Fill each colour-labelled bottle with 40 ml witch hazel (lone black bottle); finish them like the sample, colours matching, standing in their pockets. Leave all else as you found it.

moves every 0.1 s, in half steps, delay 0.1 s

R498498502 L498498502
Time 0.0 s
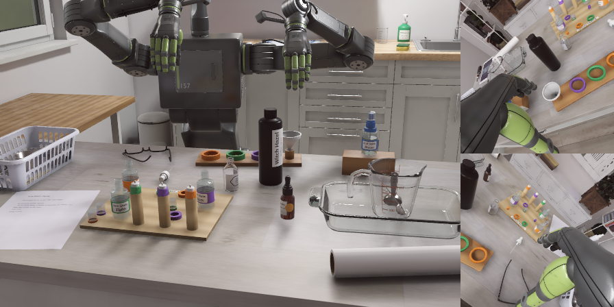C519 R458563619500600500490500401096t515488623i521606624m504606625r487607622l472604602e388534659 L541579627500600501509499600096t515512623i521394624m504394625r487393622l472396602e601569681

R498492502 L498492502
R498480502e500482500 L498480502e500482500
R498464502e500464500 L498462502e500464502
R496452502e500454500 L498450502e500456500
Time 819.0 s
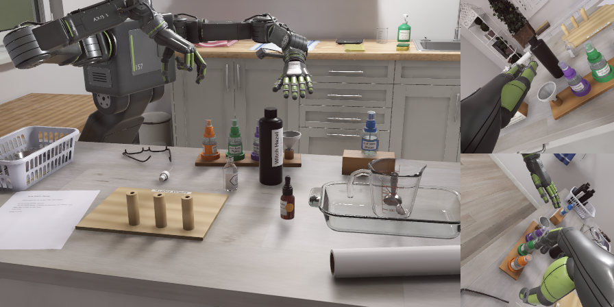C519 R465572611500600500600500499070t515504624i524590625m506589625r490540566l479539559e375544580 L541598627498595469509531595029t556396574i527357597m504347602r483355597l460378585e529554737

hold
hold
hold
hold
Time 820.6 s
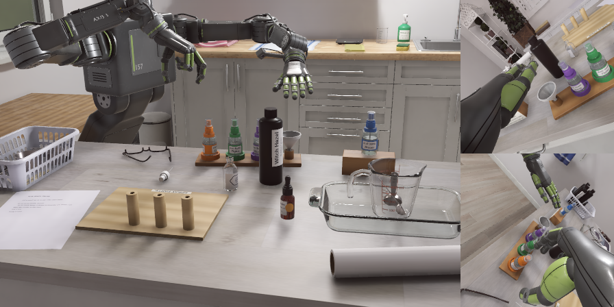C519 R465572611500600500600500499070t515504624i524590625m506589625r490540566l479539559e375544580 L541598627498595469509531595029t556396574i527357597m504347602r483355597l460378585e529554737

hold
hold
hold
hold
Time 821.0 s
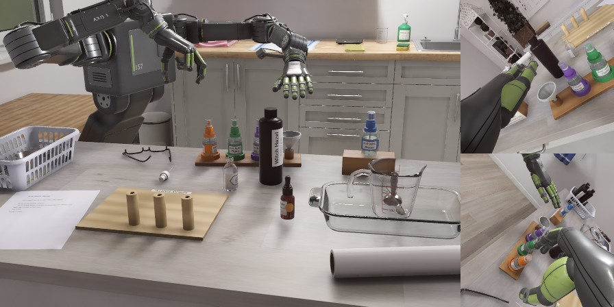C519 R465572611500600500600500499070t515504624i524590625m506589625r490540566l479539559e375544580 L541598627498595469509531595029t556396574i527357597m504347602r483355597l460378585e529554737

hold
hold
hold
hold
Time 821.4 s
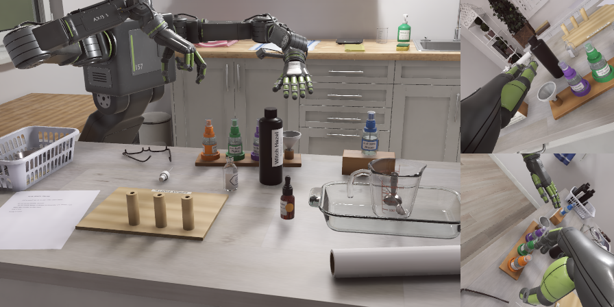C519 R465572611500600500600500499070t515504624i524590625m506589625r490540566l479539559e375544580 L541598627498595469509531595029t556396574i527357597m504347602r483355597l460378585e529554737

hold
hold
hold
hold
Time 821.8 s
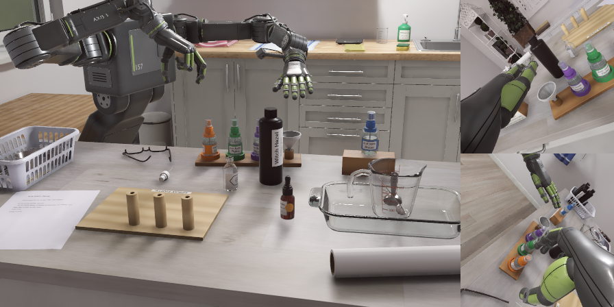C519 R465572611500600500600500499070t515504624i524590625m506589625r490540566l479539559e375544580 L541598627498595469509531595029t556396574i527357597m504347602r483355597l460378585e529554737

hold
hold
hold
hold
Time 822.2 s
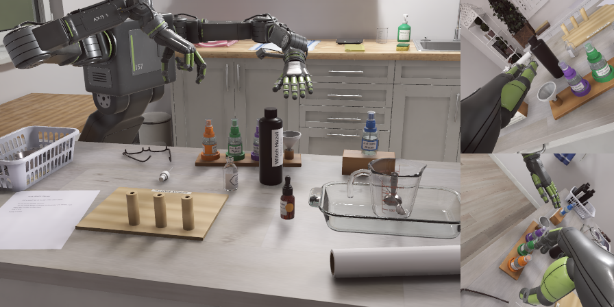C519 R465572611500600500600500499070t515504624i524590625m506589625r490540566l479539559e375544580 L541598627498595469509531595029t556396574i527357597m504347602r483355597l460378585e529554737

hold
hold
hold
hold
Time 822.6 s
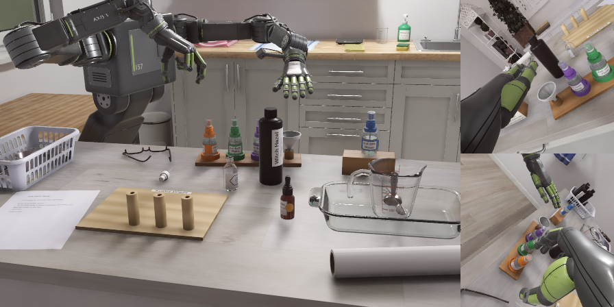C519 R465572611500600500600500499070t515504624i524590625m506589625r490540566l479539559e375544580 L541598627498595469509531595029t556396574i527357597m504347602r483355597l460378585e529554737

hold
hold
hold
hold
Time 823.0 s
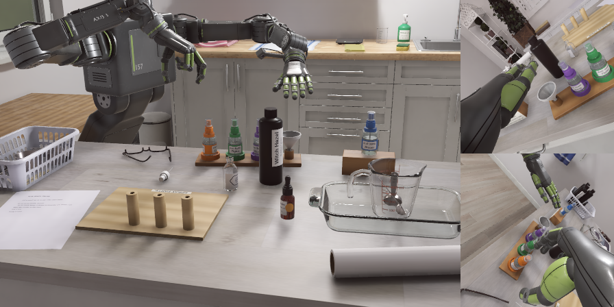C519 R465572611500600500600500499070t515504624i524590625m506589625r490540566l479539559e375544580 L541598627498595469509531595029t556396574i527357597m504347602r483355597l460378585e529554737

hold
hold
hold
hold
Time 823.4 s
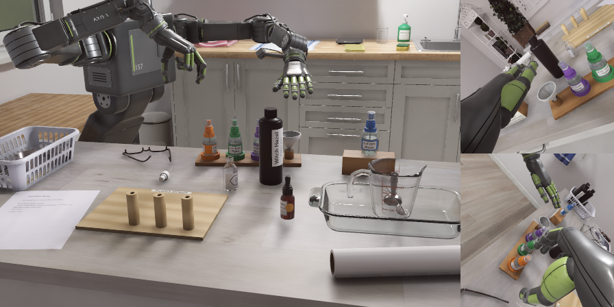C519 R465572611500600500600500499070t515504624i524590625m506589625r490540566l479539559e375544580 L541598627498595469509531595029t556396574i527357597m504347602r483355597l460378585e529554737

hold
hold
hold
hold
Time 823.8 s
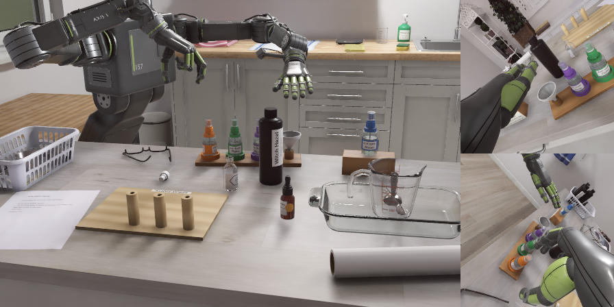C519 R465572611500600500600500499070t515504624i524590625m506589625r490540566l479539559e375544580 L541598627498595469509531595029t556396574i527357597m504347602r483355597l460378585e529554737

hold
hold
hold
hold
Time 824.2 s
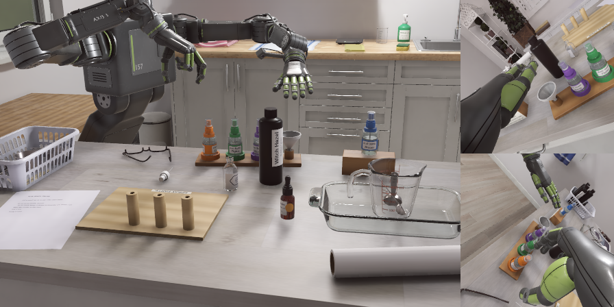C519 R465572611500600500600500499070t515504624i524590625m506589625r490540566l479539559e375544580 L541598627498595469509531595029t556396574i527357597m504347602r483355597l460378585e529554737

hold
hold
hold
hold
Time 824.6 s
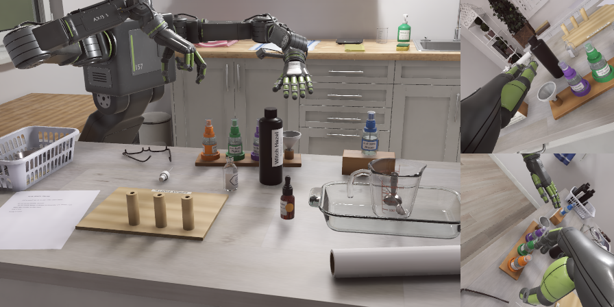C519 R465572611500600500600500499070t515504624i524590625m506589625r490540566l479539559e375544580 L541598627498595469509531595029t556396574i527357597m504347602r483355597l460378585e529554737

hold
hold
hold
hold
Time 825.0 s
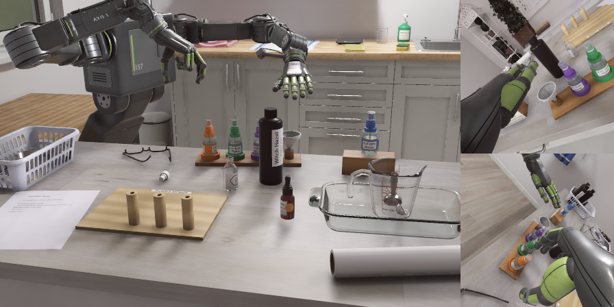C519 R465572611500600500600500499070t515504624i524590625m506589625r490540566l479539559e375544580 L541598627498595469509531595029t556396574i527357597m504347602r483355597l460378585e529554737

hold
hold
hold
hold
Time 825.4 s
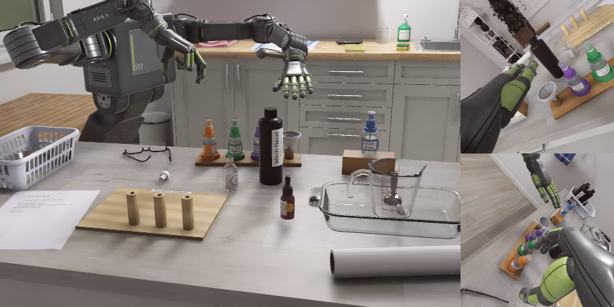C519 R465572611500600500600500499070t515504624i524590625m506589625r490540566l479539559e375544580 L541598627498595469509531595029t556396574i527357597m504347602r483355597l460378585e529554737

hold
hold
hold
hold
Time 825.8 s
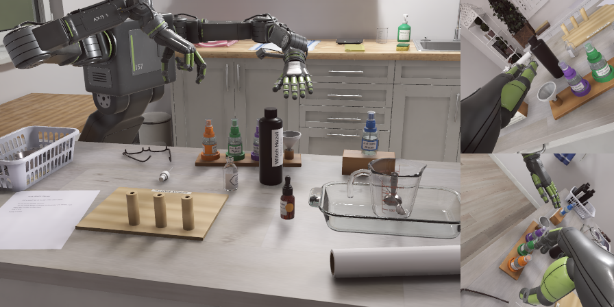C519 R465572611500600500600500499070t515504624i524590625m506589625r490540566l479539559e375544580 L541598627498595469509531595029t556396574i527357597m504347602r483355597l460378585e529554737

hold
hold
hold
hold
